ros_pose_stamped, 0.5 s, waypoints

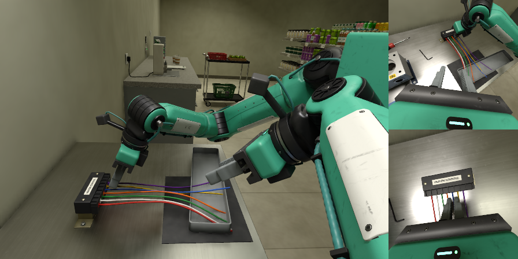R 615 -287 67, 42 -4 -91, -11 -99 -1, 6. L 407 -68 221, 52 -53 -67, -71 -70 0, 40. Camera 536 276 441, -20 -91 -37, -98 19 6
right_pose: {position: {x: 0.6152, y: -0.2866, z: 0.0675}, orientation: {x: 0.975, y: -0.057, z: 0.214, w: 0.006}}
right_gripper: {position: 0.0060}
left_pose: {position: {x: 0.4069, y: -0.0676, z: 0.2212}, orientation: {x: 0.842, y: -0.353, z: 0.377, w: 0.157}}
left_gripper: {position: 0.0398}

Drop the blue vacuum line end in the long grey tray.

right_pose: {position: {x: 0.6238, y: -0.2881, z: 0.0495}, orientation: {x: 0.975, y: -0.056, z: 0.213, w: 0.006}}
right_gripper: {position: 0.0080}
left_pose: {position: {x: 0.4061, y: -0.0674, z: 0.2215}, orientation: {x: 0.842, y: -0.353, z: 0.377, w: 0.157}}
